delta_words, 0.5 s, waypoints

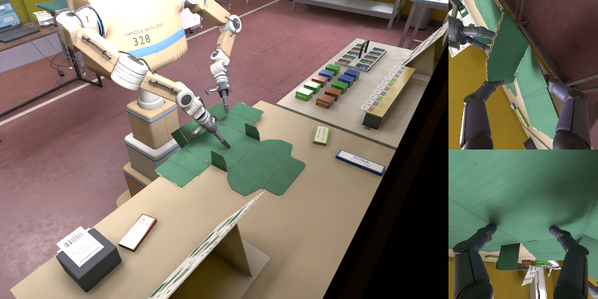R -13 814 1056, 49 84 24, -42 -1 91, 93, tips 0 -55 146, 0 54 146. L 11 789 1225, 17 53 -83, 7 84 55, 67, tips 0 42 146, 0 -41 147. Base. Camera 831, 0 64 77, 100 1 0

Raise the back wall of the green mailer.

R left 3 down 8 away 1 tipnear 1 close 1t500501501i500499501 L left 19 up 53 near 25 tipaway 0 close 1t500498500i500500500 B500500500
